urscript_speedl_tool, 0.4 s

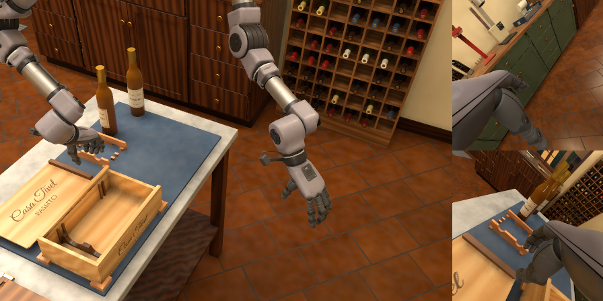R -395 997 1041, 2 100 -1, 32 0 95, 42, tips 15 18 124, 23 75 126, 5 75 125, -13 76 121, -34 76 110. L 245 955 817, 0 100 0, -64 0 77, 96, tips 15 12 123, 26 -105 124, 5 -106 125, -16 -106 122, -40 -102 103. Base. Camera 1115, 3 68 74, 100 -5 0

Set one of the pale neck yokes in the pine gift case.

speedl(in_tool([0.095, 0.161, 0.070, -0.01, 0.04, -0.03]), a=5) # right
rq_move(143) # right
set_thumb([0.000, 0.000, 0.000]) # right
set_index([0.000, 0.000, 0.000]) # right
set_middle([0.000, 0.000, 0.000]) # right
set_ring([0.000, 0.000, 0.000]) # right
set_little([0.000, 0.000, 0.000]) # right
speedl(in_tool([0.000, 0.000, 0.000, 0.00, 0.00, 0.00]), a=5) # left
rq_move(0) # left
set_thumb([0.000, 0.000, 0.000]) # left
set_index([0.000, 0.000, 0.000]) # left
set_middle([0.000, 0.000, 0.000]) # left
set_ring([0.000, 0.000, 0.000]) # left
set_little([0.000, 0.000, 0.000]) # left
set_base([0.000, 0.000, 0.000])
